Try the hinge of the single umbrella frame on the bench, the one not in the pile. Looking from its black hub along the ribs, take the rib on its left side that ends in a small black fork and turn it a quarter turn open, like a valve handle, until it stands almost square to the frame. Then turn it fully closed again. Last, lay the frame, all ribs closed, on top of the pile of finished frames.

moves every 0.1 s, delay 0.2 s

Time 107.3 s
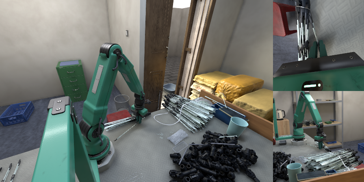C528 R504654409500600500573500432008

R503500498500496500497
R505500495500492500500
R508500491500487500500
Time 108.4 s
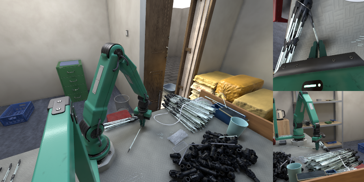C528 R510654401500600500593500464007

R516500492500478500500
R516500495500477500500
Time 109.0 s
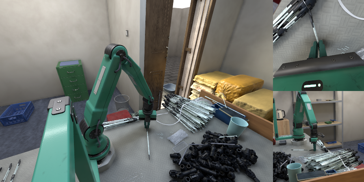C528 R517654397500600500600500501007

R512500502500486500500
R507500502500491500500
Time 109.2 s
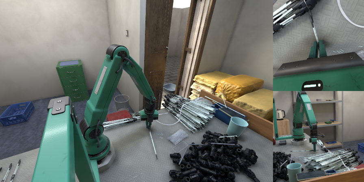C528 R520654397500600500599500514007

hold
hold
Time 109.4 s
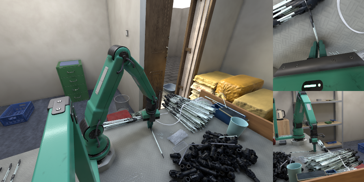C528 R522654397500600500597500523007

hold
hold
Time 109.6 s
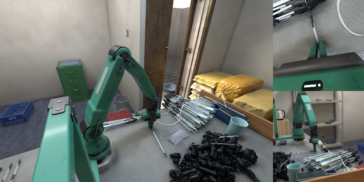C528 R523654397500600500596500527007

R497500499500504500500
R494500498500508500500
R489500498500515500500
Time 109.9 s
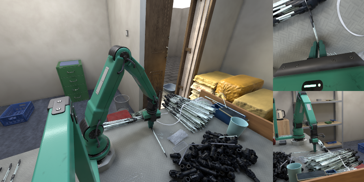C528 R523654397500600500596500527007

R485500498500519500500
R482500498500522500500
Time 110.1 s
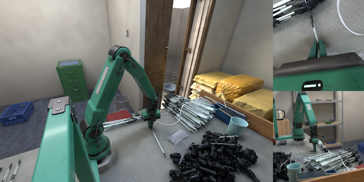C528 R523654397500600500597500524007

R481500499500523500500
R481500501500524500500
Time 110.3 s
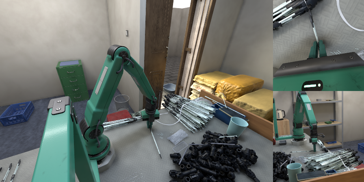C528 R521654397500600500599500514007

R482500504500524500500
R483500508500524500500
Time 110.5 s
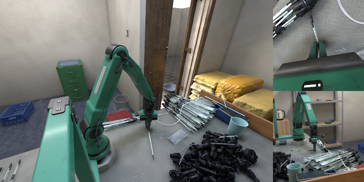C528 R517654396500600500600500502007

R484500511500524500500
R485500515500524500500
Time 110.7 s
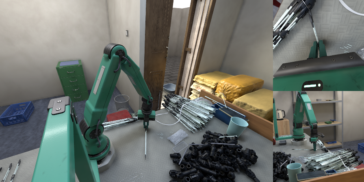C528 R514654397500600500599500488007

R485500517500524500500
R486500519500524500500
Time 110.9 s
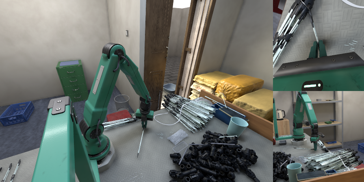C528 R512654398500600500597500475007

R487500519500524500500
R487500519500524500500
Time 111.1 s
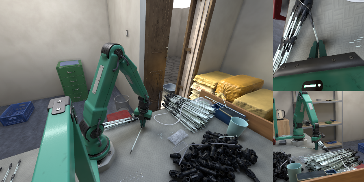C528 R509654401500600500592500462007

R488500518500523500500
R489500515500520500500
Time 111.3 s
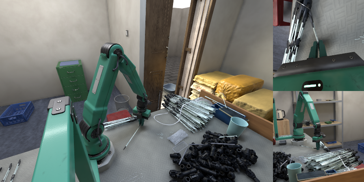C528 R507654404500600500586500450007

R492500511500516500508
R495500506500510500500
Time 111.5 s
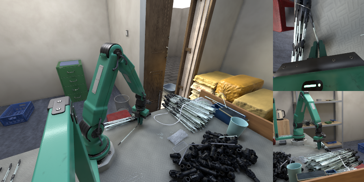C528 R505654407500600500579500439007

R499498501
R500489499
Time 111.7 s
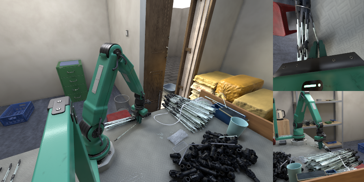C528 R504654409500600500572500431008

R500480500500501500500
R499477503500504500500
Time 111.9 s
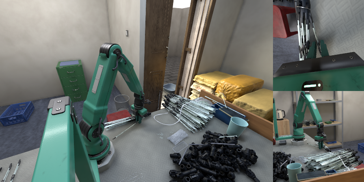C528 R503654410500600500569500428015

R497479507500509500540
R495487511500515500540
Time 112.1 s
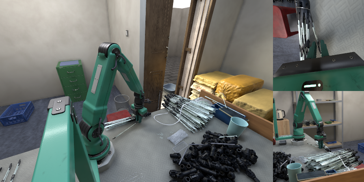C528 R503651410500600500569500428015

R493493514500519500540
R492498515500521500540
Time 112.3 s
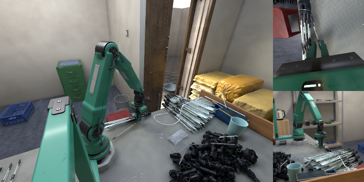C528 R503647410500600500566500425015

R493500515500520500540
R495500511500515500534
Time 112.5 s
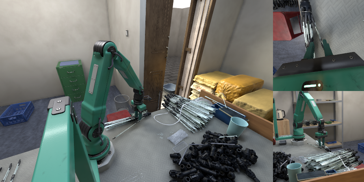C528 R502646413500600500559500419040

hold
hold
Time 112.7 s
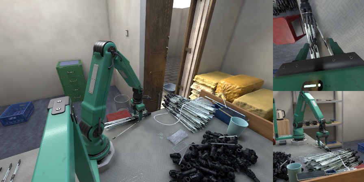C528 R501646415500600500549500413079

hold
hold
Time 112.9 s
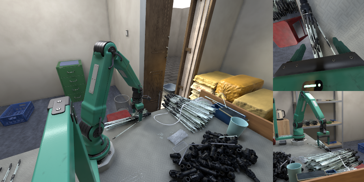C528 R500646416500600500543500410092

R500504500500501500500
R500509501500502500500
R500519501
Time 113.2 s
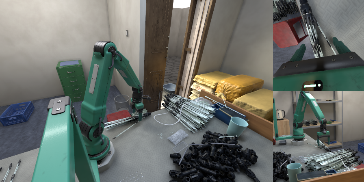C528 R500646417500600500542500409092

R500526501
R500526500500501500500
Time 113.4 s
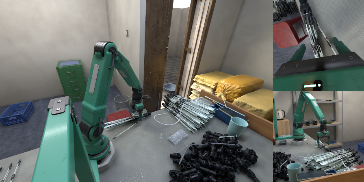C528 R500647417500600500541500409092

R500521500500501500484
R499513502
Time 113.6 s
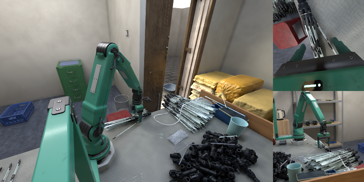C528 R500650417500600500541500409092

R498506503500500500466
R498502505
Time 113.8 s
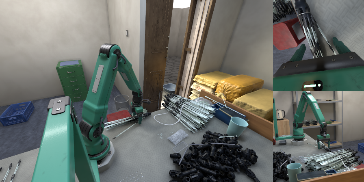C528 R500654417500600500540500408092

R498500506500500500476
R498500506
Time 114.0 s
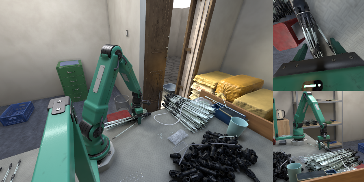C528 R500656417500600500540500408067

R498500505500500500460
R498500504500500500460
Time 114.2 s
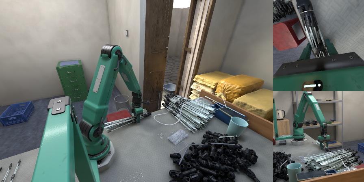C528 R500656418500600500540500408043

R498500503500500500490
R499500502500500500490
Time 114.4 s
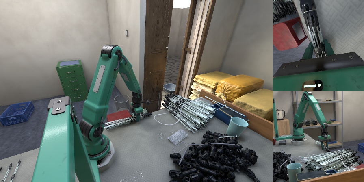C528 R499656419500600500540500408036

R499500501500500500490
hold
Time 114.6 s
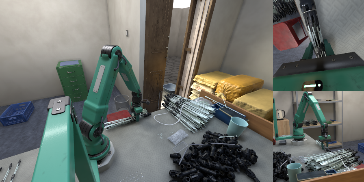C528 R499656420500600500540500408036

hold
hold
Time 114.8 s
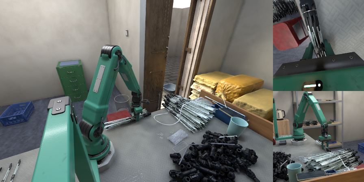C528 R499656420500600500540500408036

hold
R509499500500495500500
R520498500500489500500
R537494500501484499500
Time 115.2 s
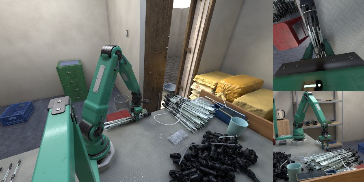C528 R499656420500600500540500408036

R549489502502482498500
R558478503505484494500
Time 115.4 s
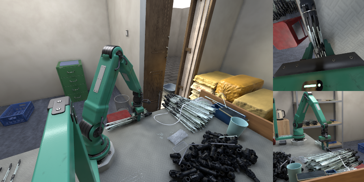C528 R502656420500600500546500411036

R561468504509487490500
R562459505512491486500
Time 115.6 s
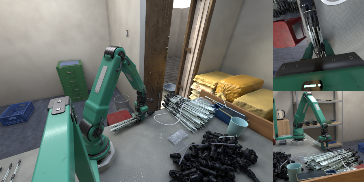C528 R510654420501600501555500416036

R562456505512494484500
R563455508512497483500
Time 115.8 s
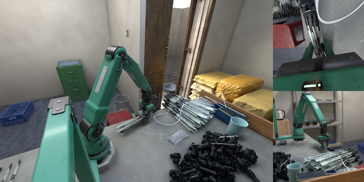C528 R520649421506600507561501421036

R563456509511500484500
R564460513510502486500
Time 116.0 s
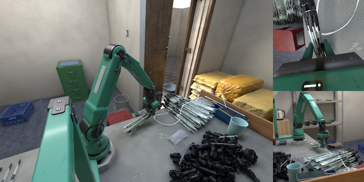C528 R530641422515598514564501423036

R565465516508504489500
R566471520506504491500
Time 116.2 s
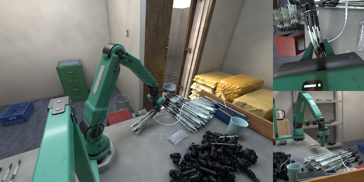C528 R540634424523595520564501423036

R566475524505504493500
R565481528504503495500
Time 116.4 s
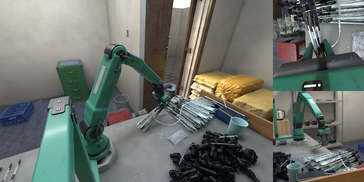C528 R550629426530593524562500422036

R562487532
R556493533500500499500
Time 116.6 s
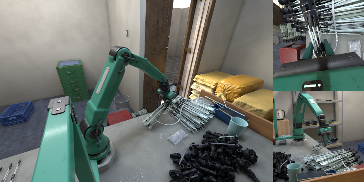C528 R561625430533591525560500420036

R549496532497498502500
R542498530496497504500
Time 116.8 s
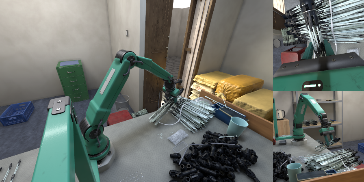C528 R571623436535590526560500420036

R536499527494496505500
R529500521494496505500
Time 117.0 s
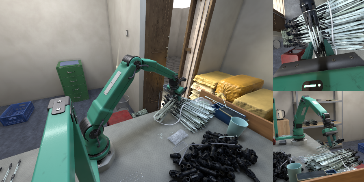C528 R579622441533591524561499420036

R518500513
R509500506498499502500
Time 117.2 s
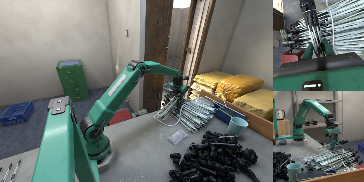C528 R585622445530593522562498422036

hold
hold
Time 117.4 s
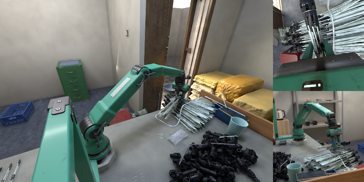C528 R588622447528594520564498423036

hold
R500499501499496499500
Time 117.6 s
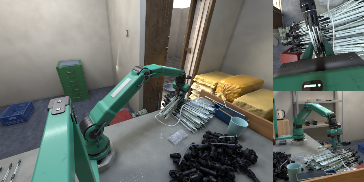C528 R588622447527594520564498423036

R500500501497491498500
R500500502496485497500
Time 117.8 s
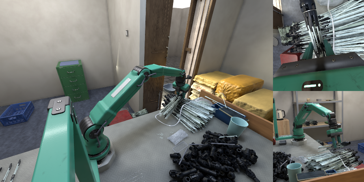C528 R588622447527594520564498423036

R500500502495482496500
R500500503494480496500
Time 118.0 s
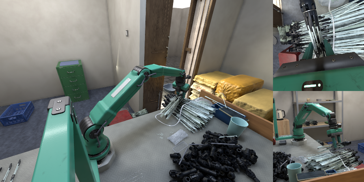C528 R588622448527594520568496427036

R501500504494479496500
R501501505493478496500
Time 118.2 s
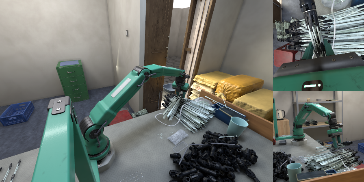C528 R588622448527594520575492434036

R501501505494478496500
R500501505494478495500
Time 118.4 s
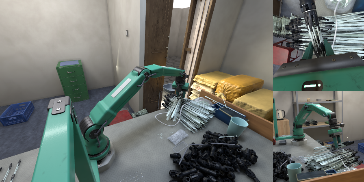C528 R588622449527594520582488444036

R501501505494478495500
R501501505494478495500
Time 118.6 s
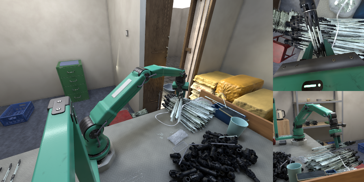C528 R588623450527594520588484455036

R501501505494478495500
R500500504494478495500
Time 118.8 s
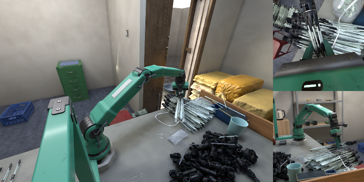C528 R589623450527594520592481467036

R500500503494478495500
R500500502493478496500
